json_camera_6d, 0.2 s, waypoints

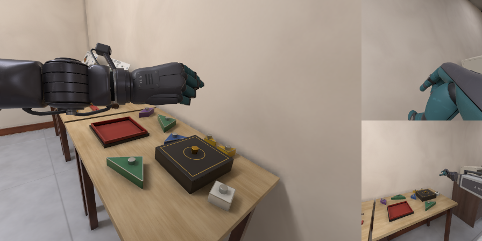R 18 -74 393, 55 11 83, 83 -22 -52, 24, tips 15 18 122, 15 77 123, 6 36 87, -9 32 78, -18 32 71. Base. Camera 448, 11 -91 -40
{"arm": {"position": [0.018, -0.074, 0.393], "rotation": [-0.125, -0.969, 0.212, 0.826, -0.220, -0.519], "gripper": 0.024, "thumb": [0.015, 0.018, 0.122], "index": [0.015, 0.077, 0.123], "middle": [0.006, 0.036, 0.087], "ring": [-0.009, 0.032, 0.078], "little": [-0.018, 0.032, 0.071]}, "base": [0.000, 0.000, 0.000]}

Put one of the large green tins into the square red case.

{"arm": {"position": [-0.005, -0.054, 0.437], "rotation": [-0.153, -0.955, 0.254, 0.897, -0.242, -0.370], "gripper": 0.023, "thumb": [0.015, 0.018, 0.122], "index": [0.015, 0.077, 0.123], "middle": [0.006, 0.036, 0.087], "ring": [-0.009, 0.032, 0.078], "little": [-0.018, 0.032, 0.071]}, "base": [0.000, 0.000, 0.000]}
